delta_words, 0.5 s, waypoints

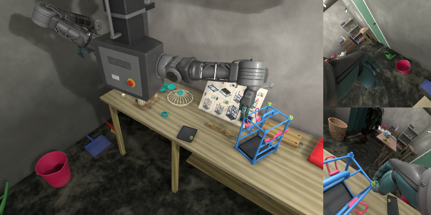R 446 784 892, 0 100 0, -62 1 -79, 10, tips 15 34 124, 24 60 126, 6 59 125, -10 41 57. L -544 625 1368, -1 100 0, 77 1 63, 26, tips 15 -26 124, 24 -68 126, 6 -67 125, -10 -40 66. Base. Camera 1078, -2 63 78, 100 3 0

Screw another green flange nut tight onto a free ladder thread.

R right 1 down 1 near 2 cw 63 close 10t502510497i498493498m500497499r500501499 L right 0 open 1t500501500i500499500m500499500r500500500 B500500500
